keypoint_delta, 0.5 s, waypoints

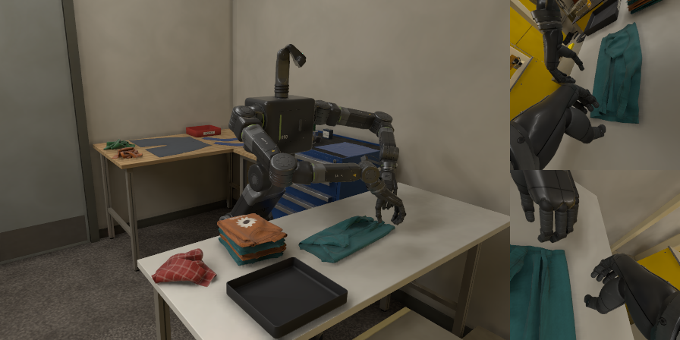R 511 590 1333, 0 100 0, 99 0 10, 38, tips 15 21 124, 21 73 125, 4 73 126, -13 74 122, -28 76 109. L 542 595 1501, 0 100 0, 29 0 96, 37, tips 15 -21 124, 21 -73 125, 4 -73 126, -13 -73 122, -28 -75 109. Base. Camera 1482, 0 29 96, 100 -2 0

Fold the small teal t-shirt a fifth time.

R548529612504501473495501527t500500500i500501500m500501500r500501500l500501500 L457523528529499488470500515t500500500i500499500m500499500r500499500l500499500
